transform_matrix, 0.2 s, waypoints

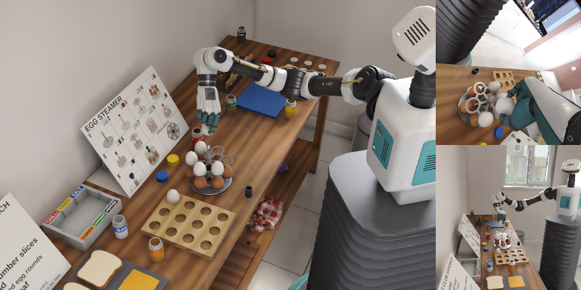R 459 -421 222, 21 1 -98, -5 100 0, 22, tips 15 21 124, 15 72 125, 7 45 62, -10 42 56, -22 42 51. Base. Camera 684 818 1268, -15 -73 -67, -98 21 -1
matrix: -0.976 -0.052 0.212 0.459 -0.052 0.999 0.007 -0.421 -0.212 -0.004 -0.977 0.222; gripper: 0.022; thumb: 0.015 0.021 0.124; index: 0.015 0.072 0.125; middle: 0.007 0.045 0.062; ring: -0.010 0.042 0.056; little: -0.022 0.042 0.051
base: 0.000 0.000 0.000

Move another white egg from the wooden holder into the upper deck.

matrix: -0.977 -0.052 0.208 0.436 -0.050 0.999 0.013 -0.428 -0.208 0.002 -0.978 0.204; gripper: 0.007; thumb: 0.016 0.036 0.121; index: 0.016 0.058 0.122; ring: -0.011 0.042 0.057; little: -0.021 0.042 0.051
